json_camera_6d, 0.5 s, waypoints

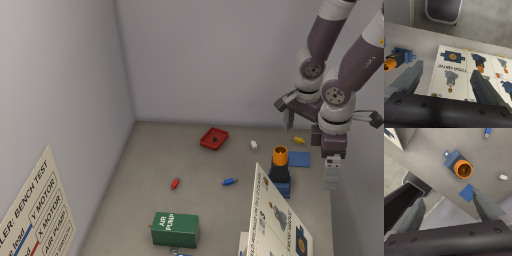R 305 14 1363, 7 78 62, -66 -43 62, 94. L 309 92 1128, 7 78 62, -15 62 -77, 94. Base. Camera 1088, -7 -78 -62
{"right": {"position": [0.305, 0.014, 1.363], "rotation": [-0.751, 0.448, -0.486, -0.657, -0.432, 0.618], "gripper": 0.094}, "left": {"position": [0.309, 0.092, 1.128], "rotation": [0.985, 0.041, -0.165, -0.154, 0.620, -0.769], "gripper": 0.094}, "base": [0.000, 0.000, 0.000]}

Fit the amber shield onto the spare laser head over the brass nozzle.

{"done": true}
